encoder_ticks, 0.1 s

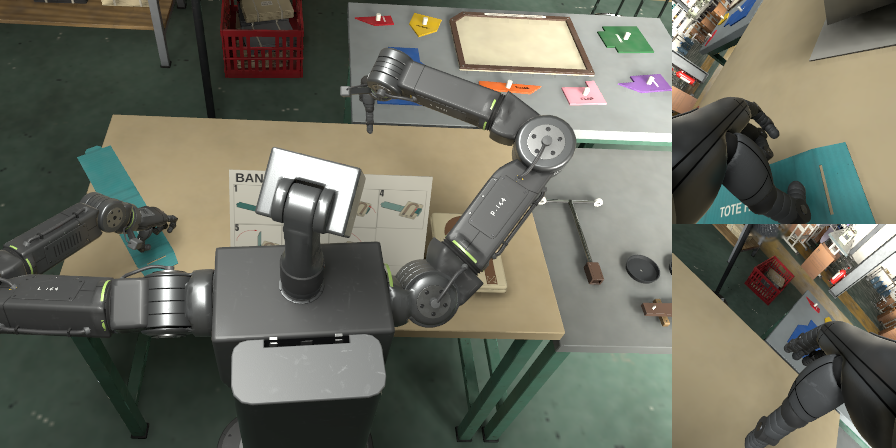R joints 138 45 -115 110 -88 71 -117, 512 -163 326, 0 0 -100, 100 0 0, 81, tips 13 -10 103, 18 89 104, 3 90 105, -11 90 102, -24 88 86. L joints 24 90 -43 124 88 -40 -12, 402 301 47, -3 0 -100, -73 69 2, 33, tips 13 -8 92, 13 -71 93, 5 -37 62, -8 -33 56, -18 -33 50. Torso joints 657. Base. Camera -428 39 1157, 61 -10 -79, -9 -99 6
3623,2561,738,3298,1047,2860,714,81,13,-10,103,18,89,104,3,90,105,-11,90,102,-24,88,86,2324,3069,1563,3460,3046,1598,1908,33,13,-8,92,13,-71,93,5,-37,62,-8,-33,56,-18,-33,50,657,0,0,2048

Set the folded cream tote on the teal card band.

3623,2561,738,3298,1047,2860,714,81,13,-10,103,18,89,104,3,90,105,-11,90,102,-24,88,86,2343,3120,1580,3494,3028,1644,2074,36,13,-5,95,13,-73,96,5,-37,62,-8,-33,55,-18,-33,50,657,0,0,2048
